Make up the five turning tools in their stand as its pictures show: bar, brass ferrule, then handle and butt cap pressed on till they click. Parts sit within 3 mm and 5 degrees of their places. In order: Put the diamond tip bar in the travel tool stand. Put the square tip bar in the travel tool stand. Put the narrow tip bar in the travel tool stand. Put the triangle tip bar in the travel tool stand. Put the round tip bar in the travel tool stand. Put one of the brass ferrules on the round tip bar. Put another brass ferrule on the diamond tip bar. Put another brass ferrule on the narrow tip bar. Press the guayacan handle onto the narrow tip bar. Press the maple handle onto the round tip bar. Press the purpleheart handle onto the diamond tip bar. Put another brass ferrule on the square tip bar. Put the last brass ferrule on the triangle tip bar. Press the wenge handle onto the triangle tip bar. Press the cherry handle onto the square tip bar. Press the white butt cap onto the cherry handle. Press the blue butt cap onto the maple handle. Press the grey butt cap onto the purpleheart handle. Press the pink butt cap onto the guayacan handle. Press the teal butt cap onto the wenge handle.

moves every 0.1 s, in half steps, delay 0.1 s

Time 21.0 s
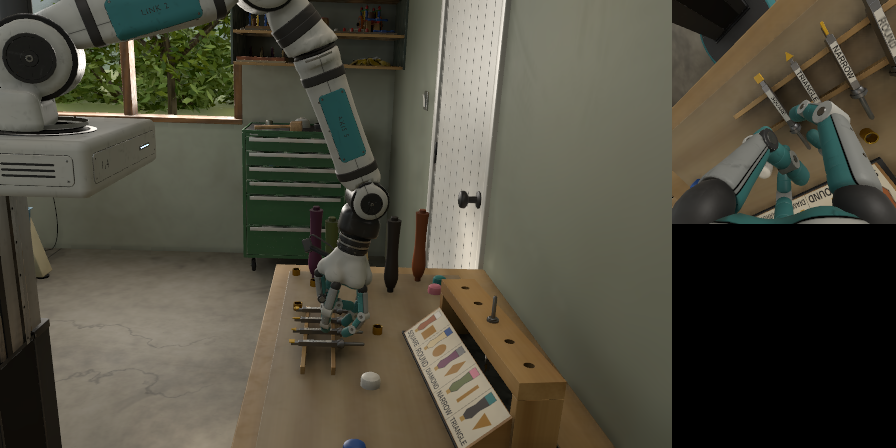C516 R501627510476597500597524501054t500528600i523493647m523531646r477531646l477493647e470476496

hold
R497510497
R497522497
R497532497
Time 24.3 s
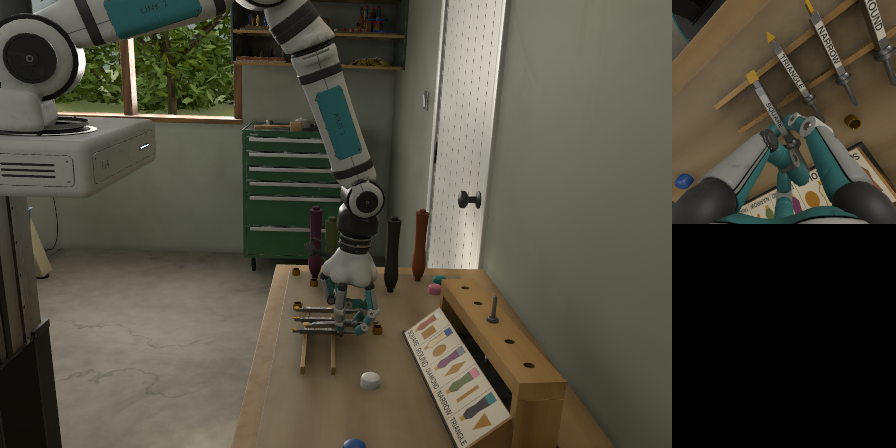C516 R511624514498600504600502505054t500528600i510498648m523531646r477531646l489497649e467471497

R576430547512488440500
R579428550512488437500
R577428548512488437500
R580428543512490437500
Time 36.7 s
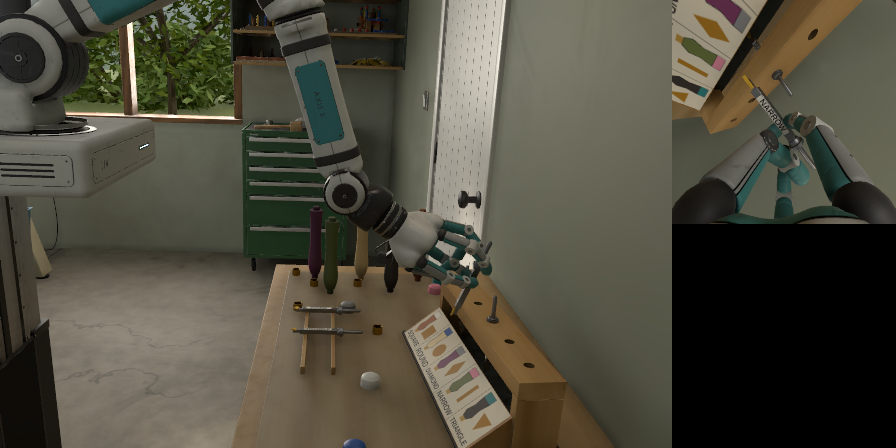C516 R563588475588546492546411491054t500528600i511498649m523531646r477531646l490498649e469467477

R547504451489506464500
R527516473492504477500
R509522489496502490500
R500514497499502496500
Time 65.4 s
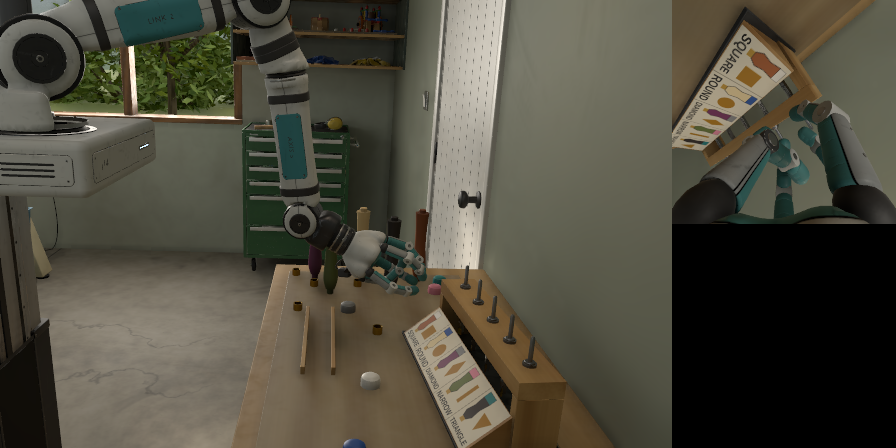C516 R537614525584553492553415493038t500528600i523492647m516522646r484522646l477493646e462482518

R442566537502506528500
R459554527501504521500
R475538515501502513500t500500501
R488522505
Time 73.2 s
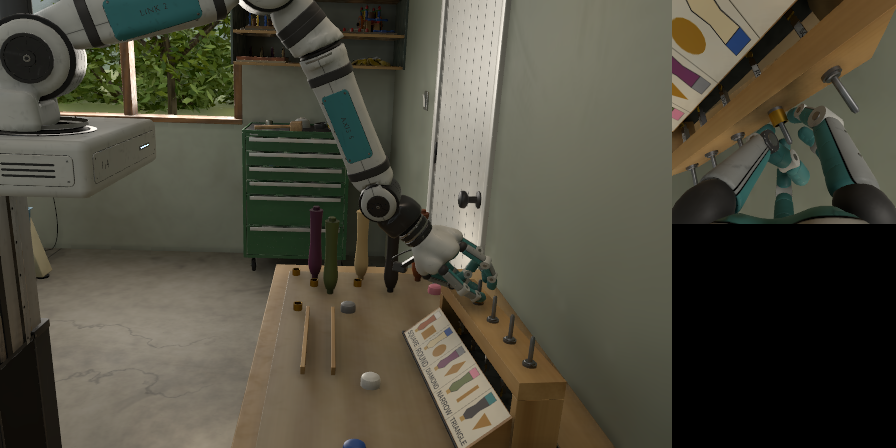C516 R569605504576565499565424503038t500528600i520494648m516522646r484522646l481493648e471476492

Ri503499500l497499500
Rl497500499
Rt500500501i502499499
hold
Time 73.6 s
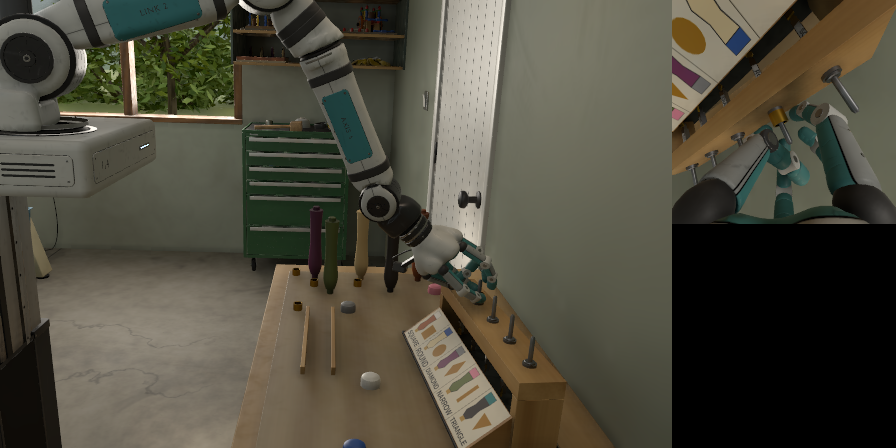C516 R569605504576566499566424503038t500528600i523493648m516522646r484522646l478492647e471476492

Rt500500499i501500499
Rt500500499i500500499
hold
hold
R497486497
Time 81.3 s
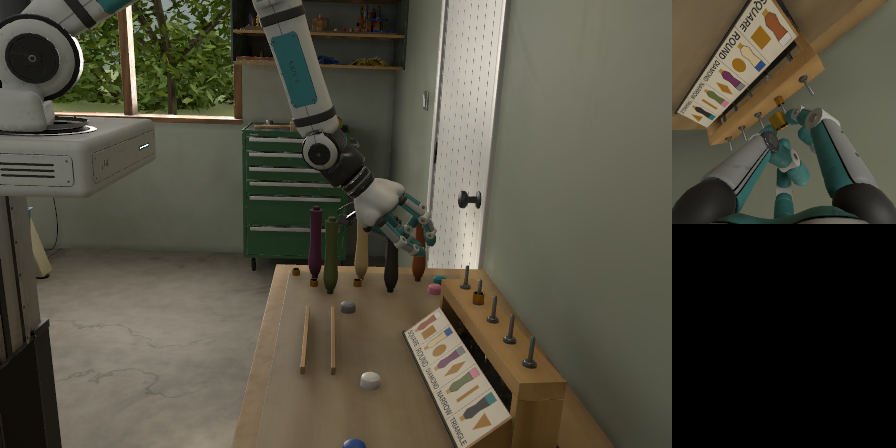C516 R545587507572570496570428496038t500528600i516494648m516522646r484522646l484495648e456453495

R576496432499510499500
R575498434500508500500
R573498435501508499500
R566502439501508499500
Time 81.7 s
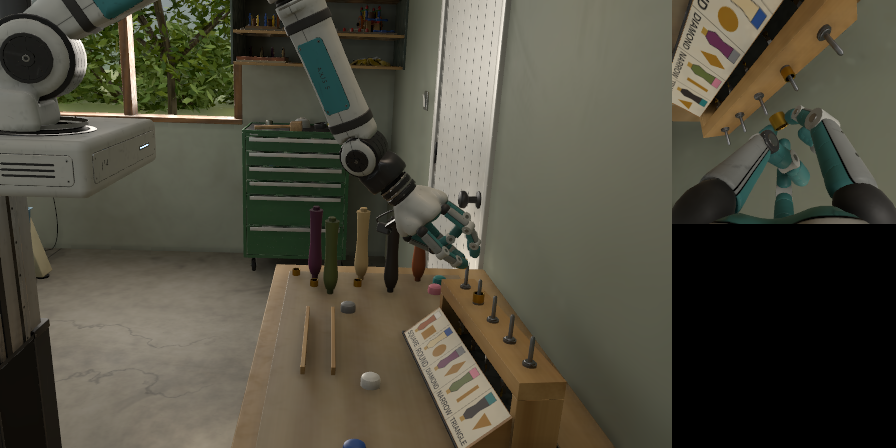C516 R562587493571570491569428492038t500528600i516494648m516522646r484522646l484495648e463458487

R553514451500506500500
R535526465500504500500
R519526480
R507518490499502499500
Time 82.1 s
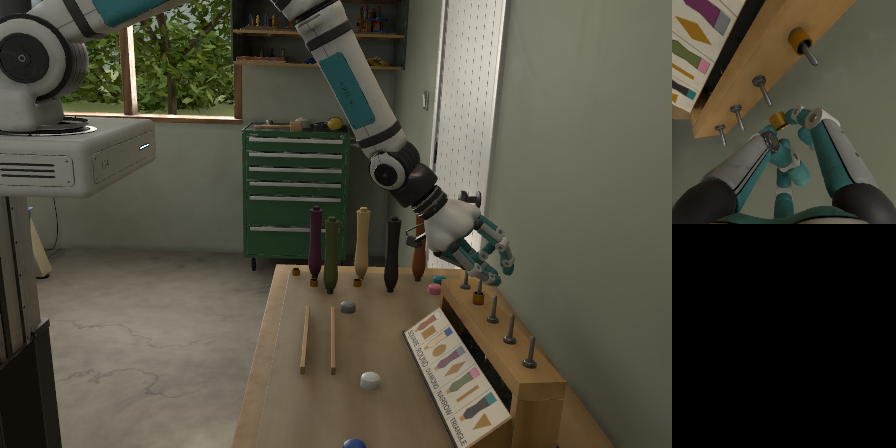C516 R571592485571570489569428490038t500528600i516494648m516522646r484522646l484495648e468465484

hold
R496500498
hold
hold
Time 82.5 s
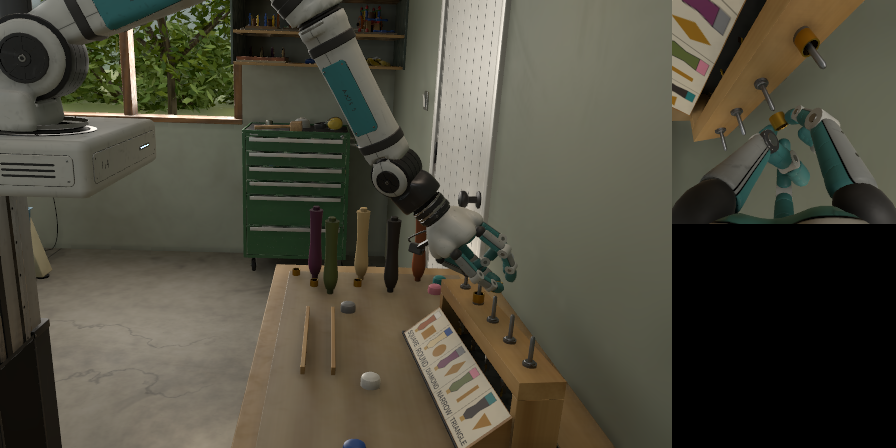C516 R571593485571569488569428490038t500528600i516494648m516522646r484522646l484495648e468467484

hold
R499498499
hold
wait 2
R496502496504500496500
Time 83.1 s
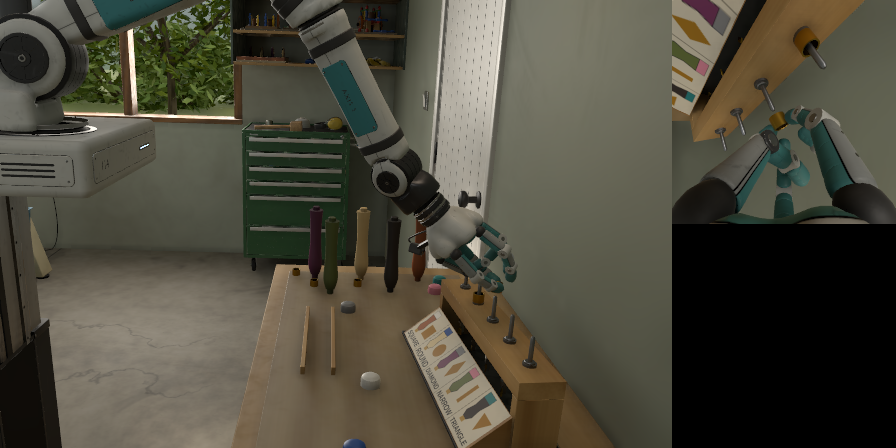C516 R572593485571569488569428490038t500528600i516494648m516522646r484522646l484495648e468467484

R496506496507500493500
R494514497507500493500
R496522498503500494500
R496530498
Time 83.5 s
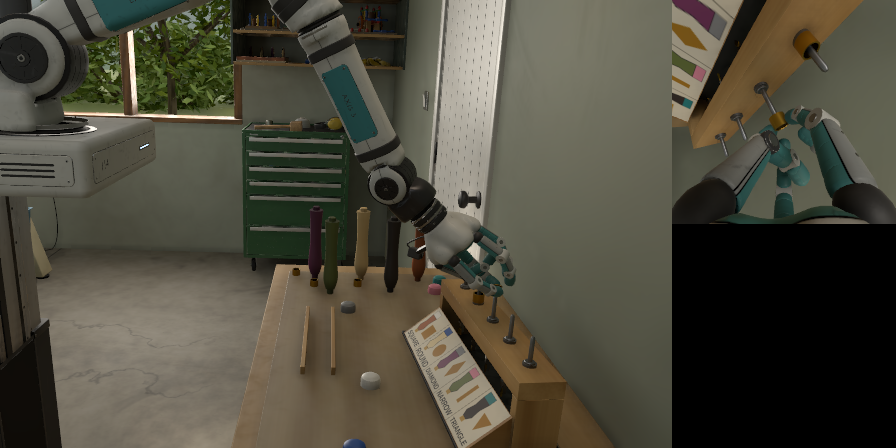C516 R571597485574567491565426487038t500528600i516494648m516522646r484522646l484495648e470469483

R499532499501500499500
R499530499
R497526497
R496518498
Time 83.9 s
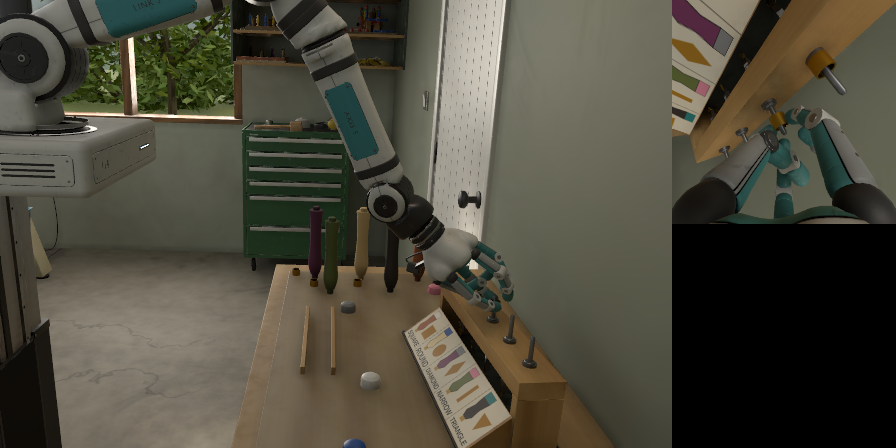C516 R571604485574566491565425486038t500528600i516494648m516522646r484522646l484495648e472475484

R499510499
hold
hold
hold
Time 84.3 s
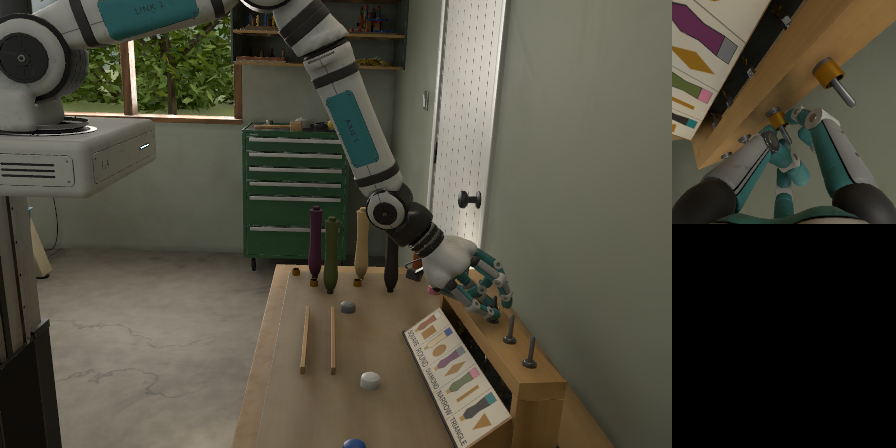C516 R571605485574566491565425486038t500528600i516494648m516522646r484522646l484495648e473476484

Ri503499500l497499500
hold
Ri503499500l497499500
Ri504499500l496499500
Rl497499500
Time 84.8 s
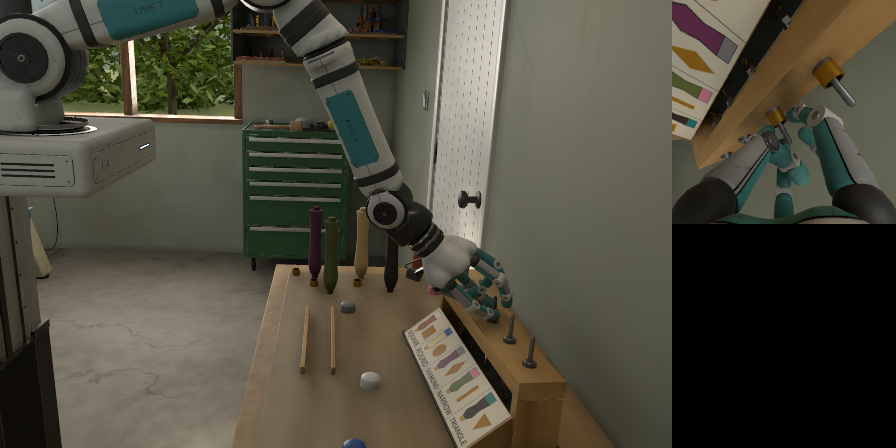C516 R571605485574566491565425486038t500528600i519493648m516522646r484522646l480494648e473476484

Ri503500500
Ri503500499l498499499
hold
hold
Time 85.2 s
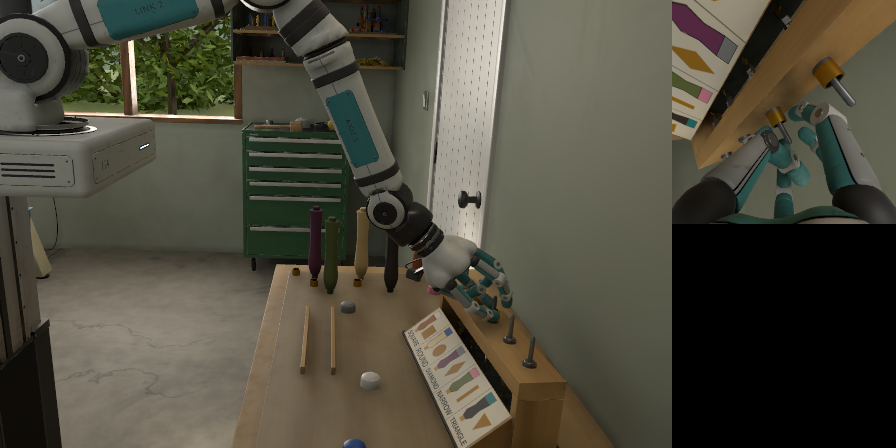C516 R571605485574566491565425486038t500528600i523492647m516522646r484522646l478493647e472476484

hold
Rt500500501
Rt500500502
R497496497
R497488497t500500499
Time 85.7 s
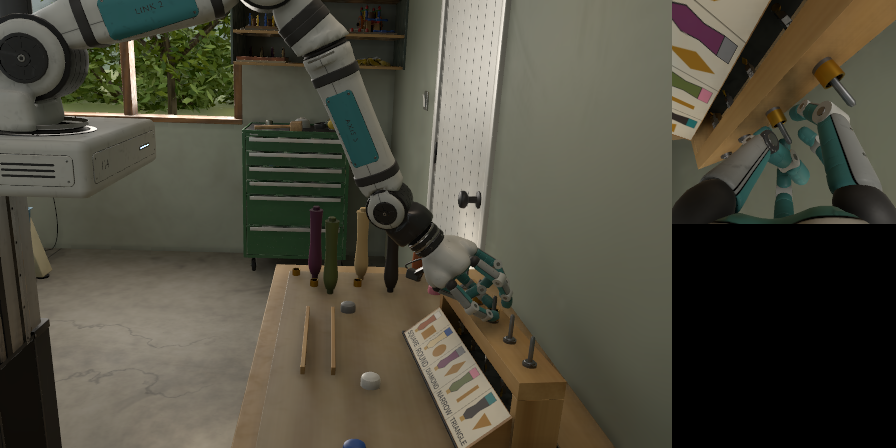C516 R571605485574566491565425486038t500528601i523492647m516522646r484522646l477493647e472476484

R496478498
R494460500
R493446504501500501500
R480448513507498505500
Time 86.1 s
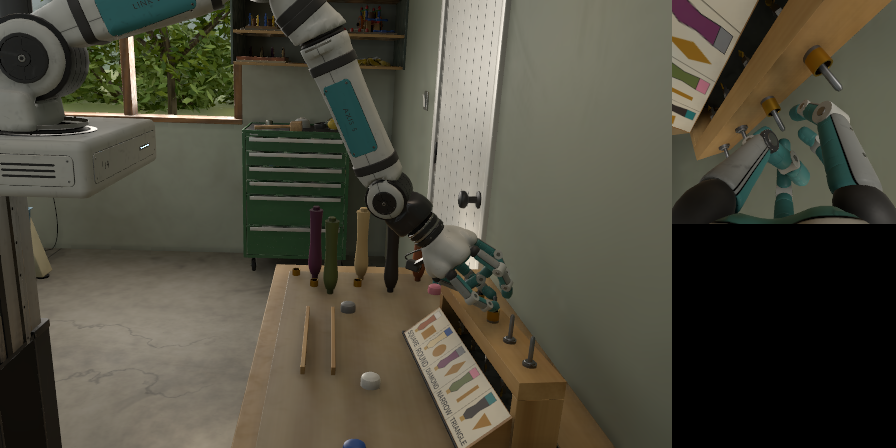C516 R571598486574567491565426486038t500528600i523492647m516522646r484522646l477493647e470470484

R465460527511498509500t500500502
R445476543516498515500
R431488558520498519500t500499500
R422496566520498522500t500500499
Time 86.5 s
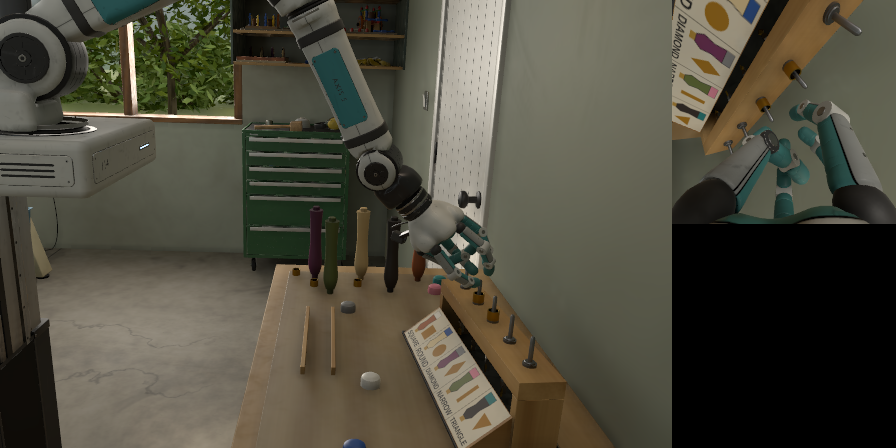C516 R560592495567574500572434479038t500528601i523492647m516522646r484522646l477493647e464460485

R419498569519498523500
R418498570516498526500
R419496572513498526500
R422496575512498525500t500500501
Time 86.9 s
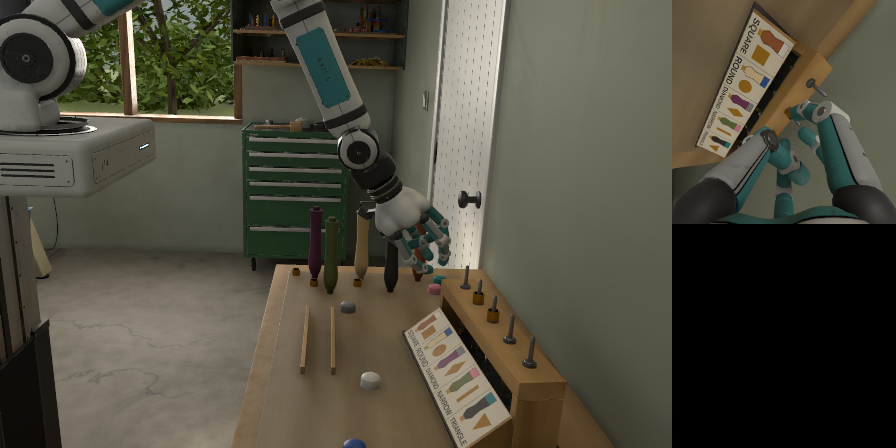C516 R542592511553584510583451473038t500528600i523492647m516522646r484522646l477493647e457453491

R421498576509498524500
R421498576508498523500t500500499
R423496579506498521500t500500499
R423496579505496523500
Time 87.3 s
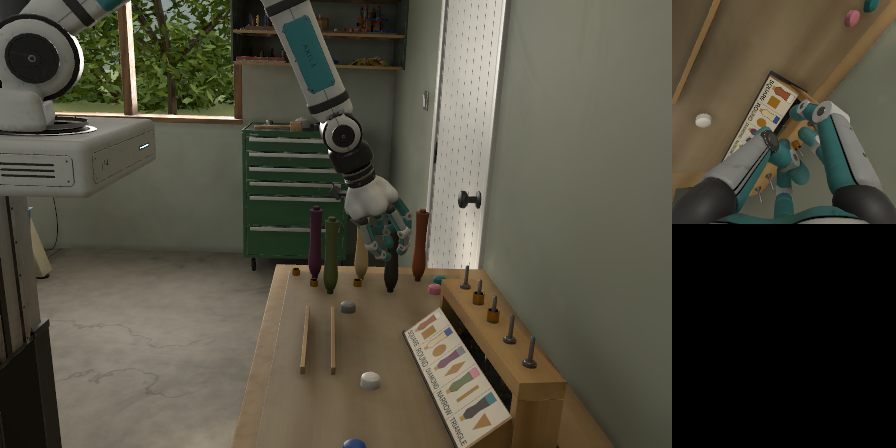C516 R525593527538591516590467472038t500528600i523492647m516522646r484522646l477493647e452449497

R426494579502496523500
R426496579501496521500
R425498581496496520500t500500501
R425498581494496517500
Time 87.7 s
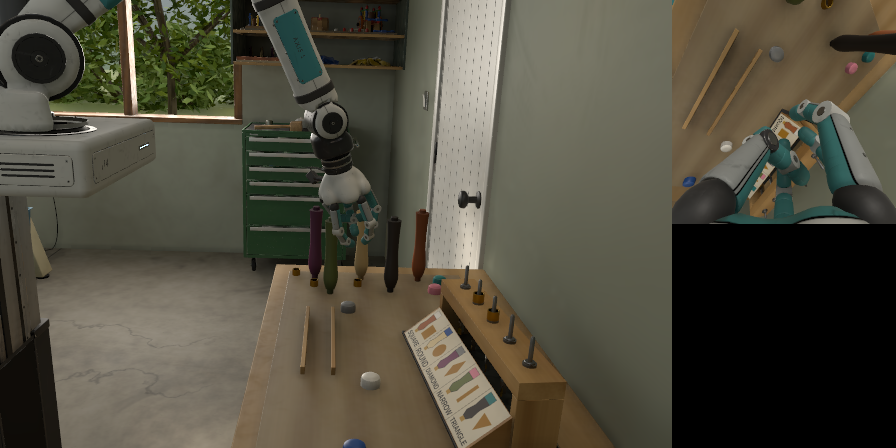C516 R509593545523596516595481475038t500528600i523492647m516522646r484522646l477493647e446447506

R426496582492496515500t500500499
R426498582491496511500t500500499
R429498582488494508500
R429498585487494507500
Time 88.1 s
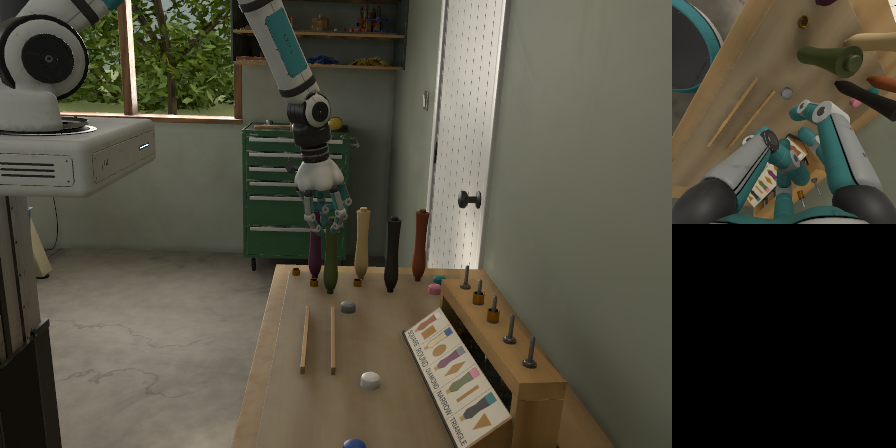C516 R493593563515599509597488479038t500528600i523492647m516522646r484522646l477493647e439448517

R430498586486496502500
R431506588487496498500t500500501
R434520588486496497500
R437538591485496492500
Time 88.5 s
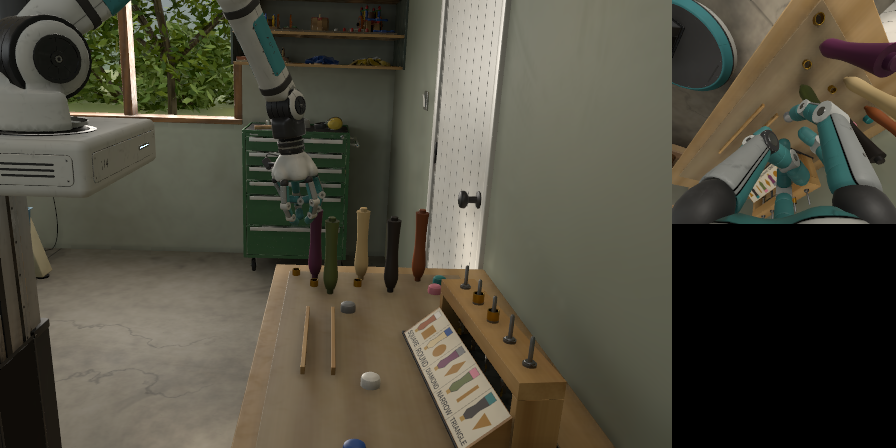C516 R479595582515599498598485484038t500528601i523492647m516522646r484522646l477493647e432454530

R441556593485498490500t500500499
R448572597488500484500
R461582599491504481500
R491586593498510477500t500500501
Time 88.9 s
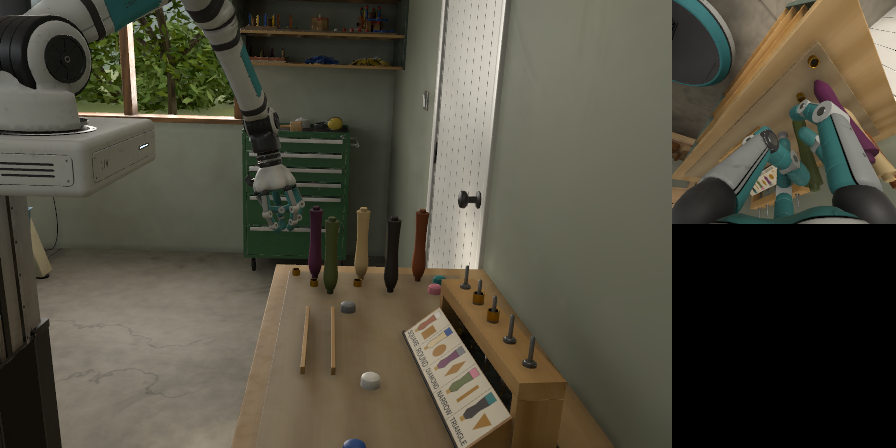C516 R469609603525596488595473485038t500528600i523492647m516522646r484522646l477493647e424473547

R521586581504516475500t500500502
R542576551507518478500
R547564522506516483500t500500499
R534544504506510489500
